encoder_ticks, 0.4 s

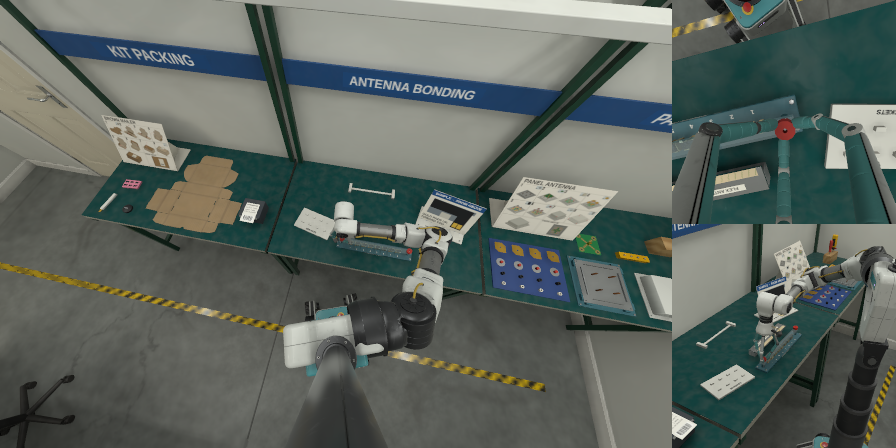R joints 51 41 -78 121 58 -93 50, 445 -112 60, -1 0 -100, 90 44 0, 20, tips 0 -15 198, 16 9 199, -14 8 198. Torso joints 456. Base. Camera 39 -18 1158, 41 -6 -91, -16 -99 0
2629,2515,1166,3425,2708,995,2614,20,0,-15,198,16,9,199,-14,8,198,456,0,0,2048

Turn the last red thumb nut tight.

2583,2498,1222,3421,2689,959,2968,21,0,9,189,-19,-10,182,18,-9,184,456,0,0,2048
